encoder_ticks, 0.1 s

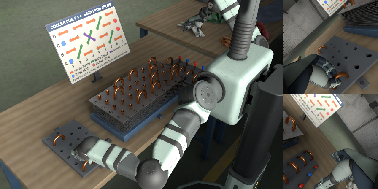R joints 140 -7 -61 115 -60 0 -15, 466 -377 1117, 0 1 -100, 100 1 0, 81, tips 13 -10 103, 18 89 104, 3 90 105, -11 90 102. L joints 136 110 39 101 50 2 -96, 388 473 909, -1 -18 -98, -100 2 0, 7, tips 11 -15 105, 17 -34 97, 4 -34 95, -8 -27 57. Torso joints 802. Base. Camera -271 883 1838, 51 -59 -63, -75 -66 0
3641,1966,1360,3362,1364,2045,1876,81,13,-10,103,18,89,104,3,90,105,-11,90,102,3593,3302,2497,3202,2619,2071,959,7,11,-15,105,17,-34,97,4,-34,95,-8,-27,57,802,0,0,2048

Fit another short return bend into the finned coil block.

3641,1967,1359,3362,1363,2045,1875,81,13,-10,103,18,89,104,3,90,105,-11,90,102,3585,3301,2556,3225,2669,2073,984,0,11,-22,105,16,-32,96,4,-32,94,-8,-27,57,802,0,0,2048
